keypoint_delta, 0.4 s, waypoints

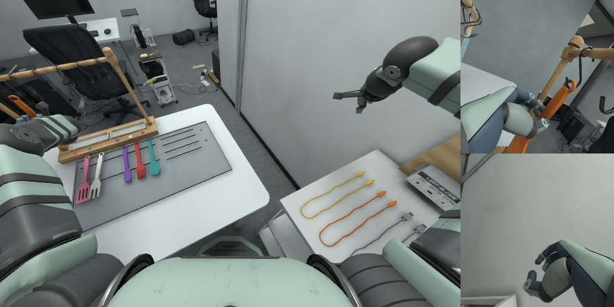R 447 346 435, 32 95 2, 46 -17 87, 7, tips 15 25 90, 15 53 92, 6 36 62, -8 34 56. L -729 392 437, -54 15 83, 84 4 54, 10, tips 13 -27 104, 21 -50 105, 6 -50 104, -8 -36 47. Base. Head 0 55. Camera 618, 0 82 57, 100 0 0

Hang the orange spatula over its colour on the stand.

R500500500498501496502500504t500500500i500501500m500501499r500500500 L497511505491483497508484508t502485495i498508497m499506497r500500500 B500500500
